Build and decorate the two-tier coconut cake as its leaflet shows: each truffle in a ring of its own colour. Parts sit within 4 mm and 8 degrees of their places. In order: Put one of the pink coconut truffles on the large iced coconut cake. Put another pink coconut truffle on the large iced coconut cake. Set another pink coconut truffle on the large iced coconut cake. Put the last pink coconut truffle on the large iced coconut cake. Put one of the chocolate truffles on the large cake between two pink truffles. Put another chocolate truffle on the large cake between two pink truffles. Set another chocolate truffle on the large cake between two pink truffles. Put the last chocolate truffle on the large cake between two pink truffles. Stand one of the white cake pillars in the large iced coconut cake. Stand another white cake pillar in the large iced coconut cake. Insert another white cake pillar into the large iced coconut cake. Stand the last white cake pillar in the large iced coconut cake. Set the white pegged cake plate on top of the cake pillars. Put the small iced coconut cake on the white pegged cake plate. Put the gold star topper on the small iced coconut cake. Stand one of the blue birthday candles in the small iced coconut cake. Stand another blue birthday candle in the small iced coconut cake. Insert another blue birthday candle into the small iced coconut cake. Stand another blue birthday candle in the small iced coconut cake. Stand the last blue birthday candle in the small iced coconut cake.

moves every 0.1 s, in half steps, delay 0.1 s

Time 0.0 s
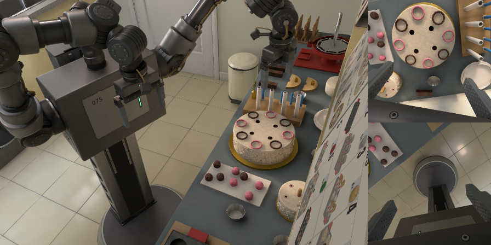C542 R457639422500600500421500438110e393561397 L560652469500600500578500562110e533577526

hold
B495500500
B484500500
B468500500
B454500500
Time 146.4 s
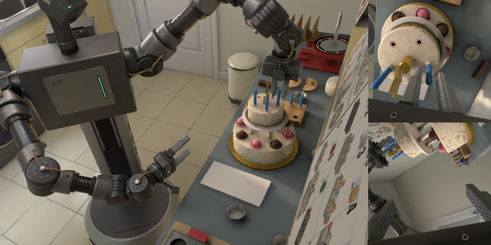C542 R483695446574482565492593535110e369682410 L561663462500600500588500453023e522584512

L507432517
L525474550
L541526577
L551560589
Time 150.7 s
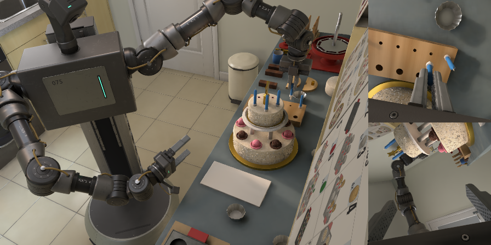C542 R483695446574482565492593535110e369682410 L588692512500600500588500453008e532604537

L429412435
L425416432
L423416432
L421416431
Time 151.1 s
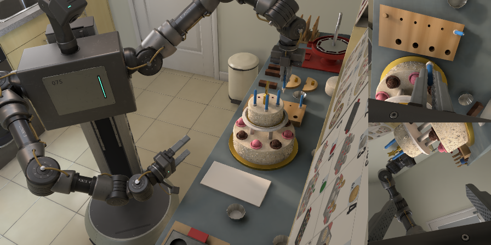C542 R483695446574482565492593535110e369682410 L575675500501600500588500453008e524592537

L420418429
L420424429
L422432427
L427454434
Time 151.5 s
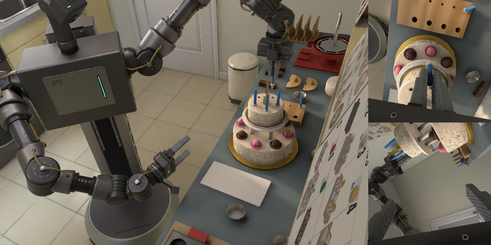C542 R483695446574482565492593535110e369682410 L560660487501600500588499453008e517583534

L436480442
L457506463
L482520483
L497518495
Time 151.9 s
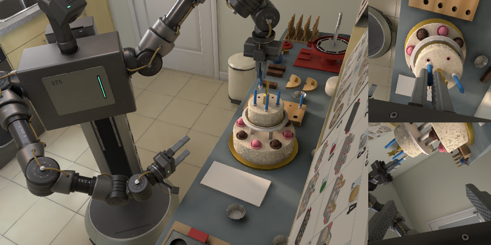C542 R483695446574482565492593535110e369682410 L548654477501600500588500453008e514579530

hold
hold
hold
hold
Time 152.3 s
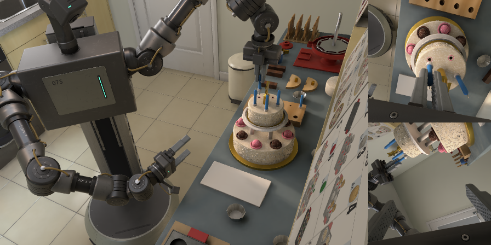C542 R483695446574482565492593535110e369682410 L548656476500600500588500453008e516580531

L500510500
L500520500
L500532500
L500534500e512514502
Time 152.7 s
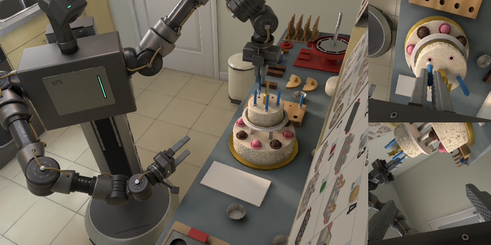C542 R483695446574482565492593535110e369682410 L548658476500600500588500453008e517581531

L500530502
L498520502500502500500
L498510500
hold
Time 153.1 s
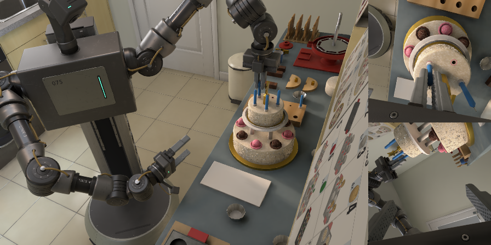C542 R483695446574482565492593535110e369682410 L548664476500600500588500453008e519583531

hold
L500500500500500500515
hold
hold
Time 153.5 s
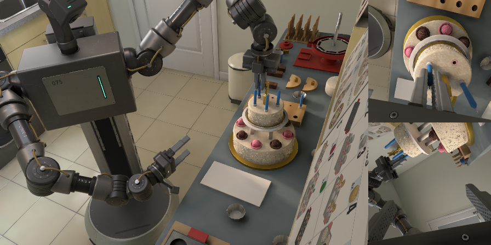C542 R483695446574482565492593535110e369682410 L548664476500600500588500452010e519584531

hold
L500492500
L500478500
L500452502
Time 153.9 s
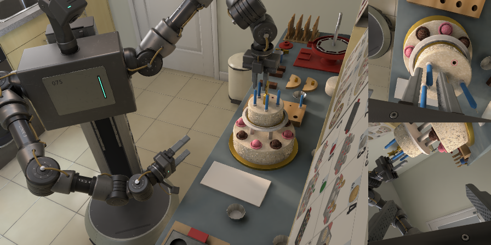C542 R483695446574482565492593535110e369682410 L548664476500600500588500452023e519584531

L498420502
L507426523
L519468560
L540522585
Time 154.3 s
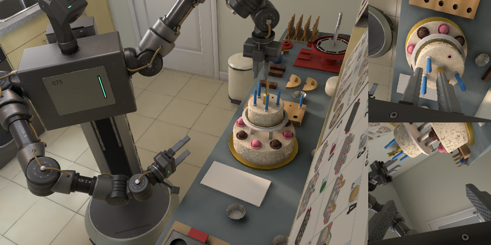C542 R483695446574482565492593535110e369682410 L548652477500600500588500452023e513577530

L560556586
L576572572
L583576553
L588574544
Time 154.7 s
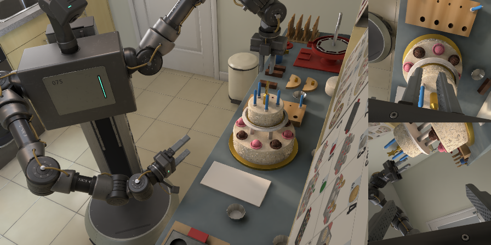C542 R483695446574483565492593535110e369682410 L558659492499600499588500452023e516583539

L591574538
L593576539
L595578539
L594578537
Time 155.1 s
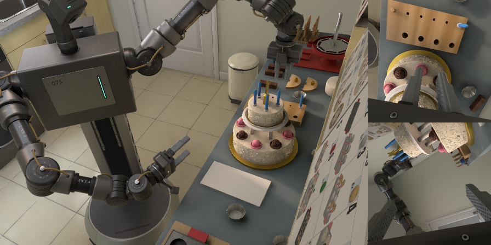C542 R483695446574482565492593535110e369682410 L575673500499600500588501452023e524592536

L592576536
L584572533
L571566527
L550556520
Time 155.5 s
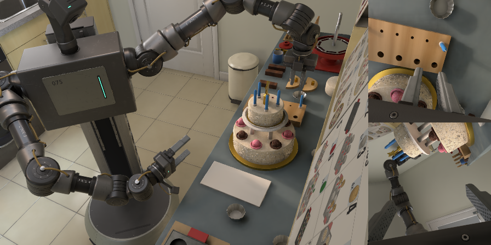C542 R483695446574482565492593535110e369682410 L592688507499600500588501452023e533604529

L529542510
L514524504
hold
hold
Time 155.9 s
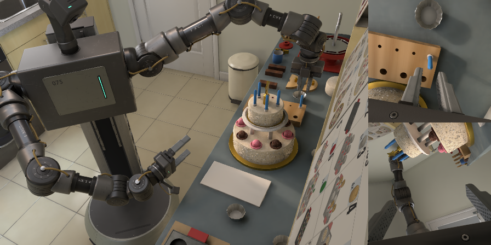C542 R483695446574482565492593535110e369682410 L599696510499600500588500452023e538612525

hold
hold
L500514500
L500528500
L498548500
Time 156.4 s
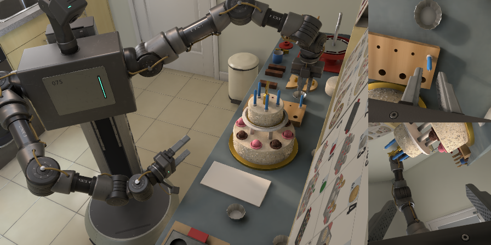C542 R483695446574482565492593535110e369682410 L599697510500600500588500452023e538612525

L500554500
L498550500
L500534500
L498516500
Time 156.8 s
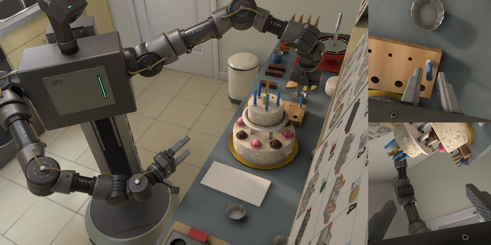C542 R483695446574482565492593535110e369682410 L599706510500600500588500452023e540618526

hold
L498500500
L500500500500500500477
hold
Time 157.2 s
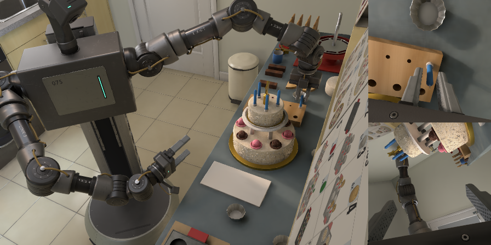C542 R483695446574482565492593535110e369682410 L599709510500600500588500452023e540619527

hold
hold
hold
hold
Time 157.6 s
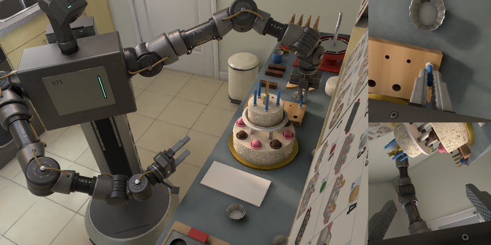C542 R483695446574482565492593535110e369682410 L599709510500600500588500452008e540619527

L500496500
L500484500
L498464500
L496432499
L493404495
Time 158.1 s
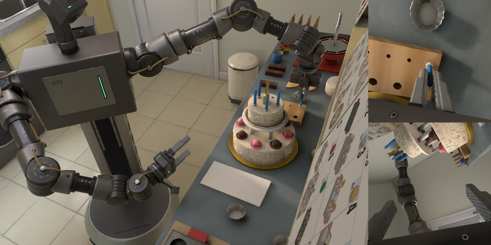C542 R483695446574482565492593535110e369682410 L599706510500600500588500452008e539618526

L482386485
L468384471
L450392456
L436404444
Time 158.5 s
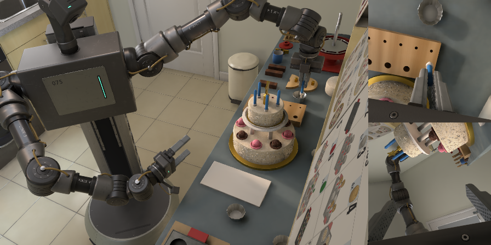C542 R483695446574482565492593535110e369682410 L596687507500600500588500452008e535605525

L425420434
L420430429
L418434427e460444498
L418436427
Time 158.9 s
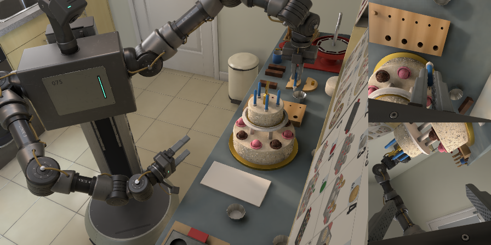C542 R483695446574482565492593535110e369682410 L583671495501600500588500452008e527593525

L416434426e454442483
L416438426e453444479
L425450432
L436466442
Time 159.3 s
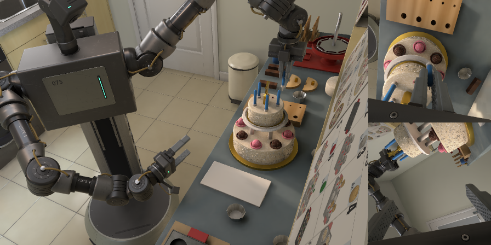C542 R483695446574482565492593535110e369682410 L568659482500600500588500452008e519582523

L461492464
L482510483
L497516495
L500508500
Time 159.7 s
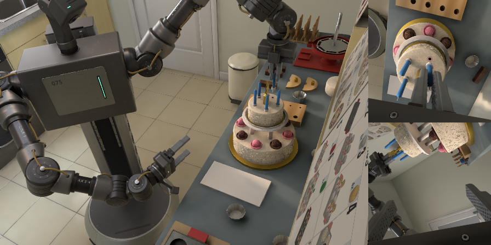C542 R483695446574482565492593535110e369682410 L559655474500600500588500452008e516579521

hold
hold
hold
L500510500
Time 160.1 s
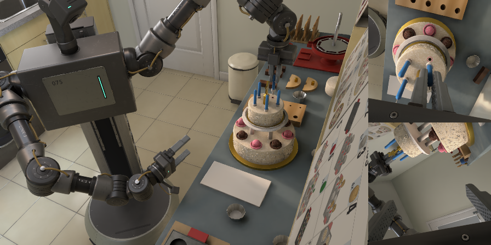C542 R483695446574482565492593535110e369682410 L559656474500600500588500452008e517579522

L502520500
L500530500
L500532500
L500530502
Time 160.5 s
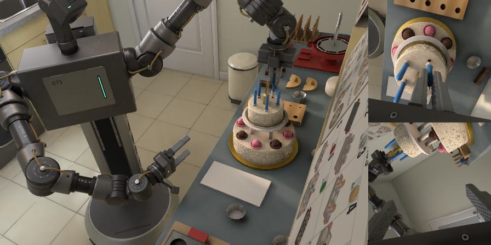C542 R483695446574482565492593535110e369682410 L560659474500600500588500452008e518581522

L500520502
L500510500
hold
hold
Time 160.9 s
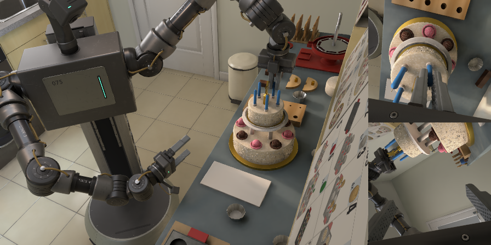C542 R483695446574482565492593535110e369682410 L560664474500600500588500452008e520583523

hold
hold
L500500502500498500515
hold
hold
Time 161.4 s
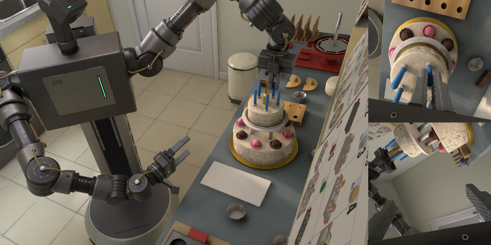C542 R483695446574482565492593535110e369682410 L560664474500600500588500453009e520584523

L498498500
hold
hold
L500492500
L500478500
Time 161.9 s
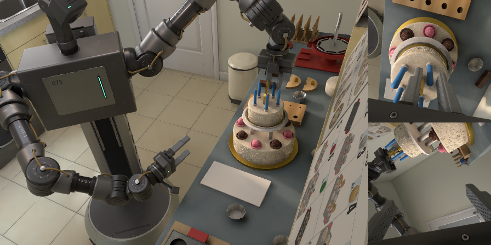C542 R483695446574482565492593535110e369682410 L560664474500600500588500453023e520584524

L500450500
L499420504
L507404523500500498540
L520410556500502498540
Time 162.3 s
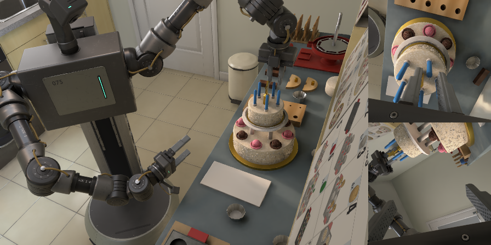C542 R483695446574482565492593535110e369682410 L560656474500600500588500453023e517579522

L533428586500500500540
L543442604500500500540
L543458602500500500540
L537470591502500500540
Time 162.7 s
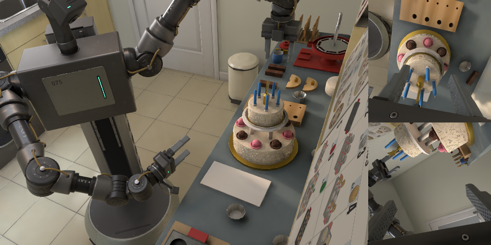C542 R483695446574482565492593535110e369682410 L565641488500600500588500453069e509573522

L526484569502500500527
L517500545
L509508522
L505508509
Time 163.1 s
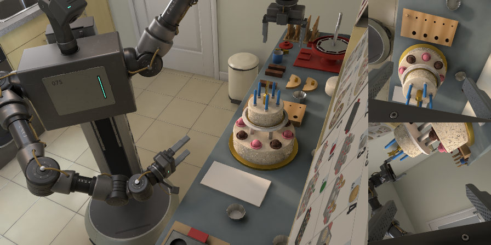C542 R483695446574482565492593535110e369682410 L571637501500600500588500453110e508572522

hold
L498500500
hold
hold
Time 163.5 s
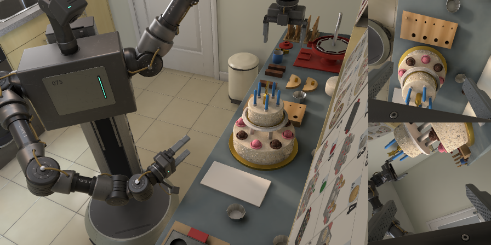C542 R483695446574482565492593535110e369682410 L571638503500600500588500453110e509573523

hold
hold
hold
hold
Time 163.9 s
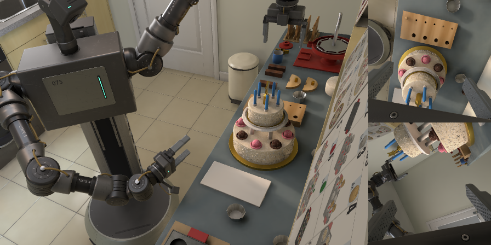C542 R483695446574482565492593535110e369682410 L571638503500600500588500453110e509573523

hold
hold
hold
hold
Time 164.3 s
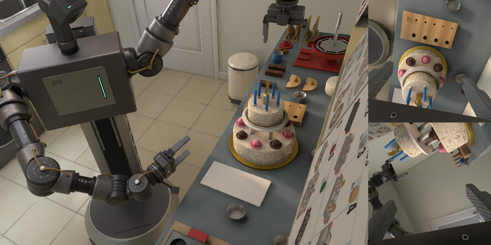C542 R483695446574482565492593535110e369682410 L571638503500600500588500453110e509573523

hold
hold
hold
hold
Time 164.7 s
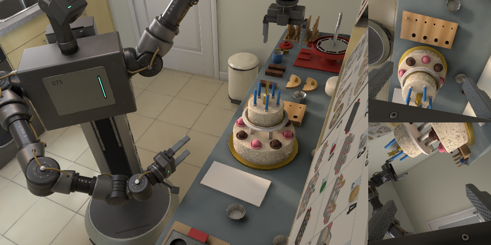C542 R483695446574482565492593535110e369682410 L571638503500600500588500453110e509573523

done
